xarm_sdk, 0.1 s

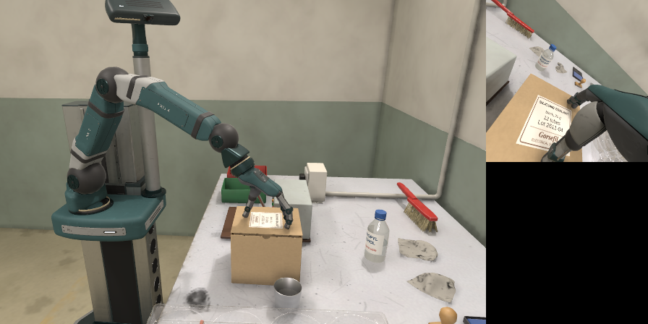R 242 589 167, 0 0 -100, 32 95 0, 96, tips 15 -12 123, 21 106 124, 4 106 125. Camera 1028 596 582, -95 -8 -32, -9 100 0
arm.set_servo_cartesian([241.8, 589.1, 166.7, -180.0, 0.0, 161.4])
arm.set_gripper_position(850)
arm.move_thumb(15.0, -12.0, 123.1)
arm.move_index(21.2, 105.6, 124.3)
arm.move_middle(4.1, 106.3, 125.3)

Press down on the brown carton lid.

arm.set_servo_cartesian([241.8, 589.3, 164.5, -180.0, 0.1, 161.3])
arm.move_middle(4.0, 106.3, 125.3)
